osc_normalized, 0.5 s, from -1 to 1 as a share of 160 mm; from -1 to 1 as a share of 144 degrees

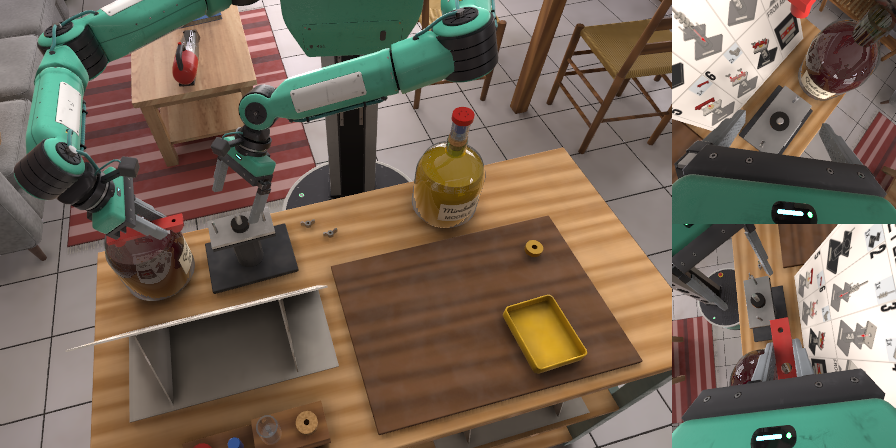R 656 -378 271, -12 46 -88, 96 27 0, 26. L 554 -260 207, 35 -37 -86, -73 -69 0, 110. Base. Camera 1185 -40 975, -59 -2 -81, 2 100 -4

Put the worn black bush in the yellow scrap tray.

[0.003, 0.002, 0.000, 0.000, 0.000, 0.000, 1.00, 0.039, -0.007, -0.191, 0.001, 0.001, 0.000, 0.02, 0.000, 0.000, 0.000]
